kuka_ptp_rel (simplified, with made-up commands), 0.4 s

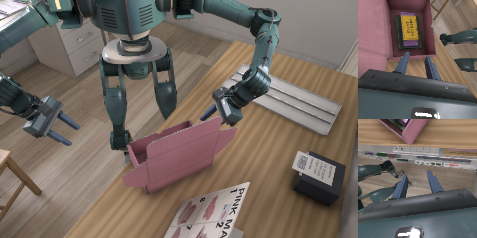R joints 63 57 -60 98 98 -76 -31, 483 -211 142, 7 51 -86, 93 -35 -14, 48. L joints 78 53 -82 83 117 -74 -63, 507 208 138, -6 -59 -81, -100 -2 8, 40. Torso joints 384. Base. Camera 1003 36 744, -65 11 -75, 17 99 0

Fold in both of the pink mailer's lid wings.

R: PTP_REL {A1 1.34, A2 -7.04, A3 -0.11, A4 -13.02, A5 6.01, A6 -5.20, A7 -22.84}
R: GRIP(39.9)
L: PTP_REL {A1 -0.09, A2 0.02, A3 -0.01, A4 0.00, A5 -0.02, A6 0.07, A7 -0.07}
